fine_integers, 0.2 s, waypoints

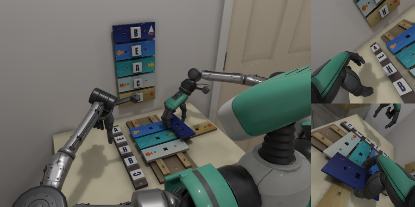R 531 -6 1010, -6 0 -100, -7 100 0, 60, tips 15 8 124, 23 83 126, 6 83 125, -10 43 56, -22 42 51. L 483 302 1084, -1 0 -100, -100 0 1, 73, tips 15 -3 124, 24 -90 125, 6 -91 125, -10 -40 66, -21 -39 59. Base. Camera -214 417 1617, 79 -35 -51, -41 -91 0
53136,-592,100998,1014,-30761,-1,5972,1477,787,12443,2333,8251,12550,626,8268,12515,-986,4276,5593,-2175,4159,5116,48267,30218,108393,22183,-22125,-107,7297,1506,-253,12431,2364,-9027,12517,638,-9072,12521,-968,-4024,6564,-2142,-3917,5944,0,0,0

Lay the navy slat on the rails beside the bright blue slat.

54375,258,100961,-1539,-30673,79,4519,1593,3171,12149,2239,7017,12448,604,7129,12317,-997,4303,5576,-2097,4074,5191,48266,30208,108403,22184,-22127,-103,7283,1512,-244,12428,2362,-9029,12515,635,-9059,12522,-973,-4019,6547,-2077,-3887,5955,17,12,1
